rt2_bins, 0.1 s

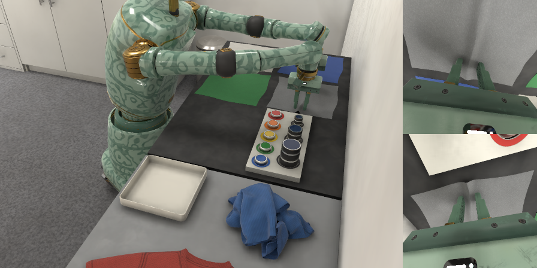R 726 -84 793, 0 -1 -100, -100 0 0, 23. L 730 94 793, 0 0 -100, -100 1 0, 32. Base. Camera 769 -1296 1553, -27 75 -61, 94 33 0

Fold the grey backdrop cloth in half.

0 128 128 128 128 128 128 202 128 129 128 128 128 128 205 128 128 128
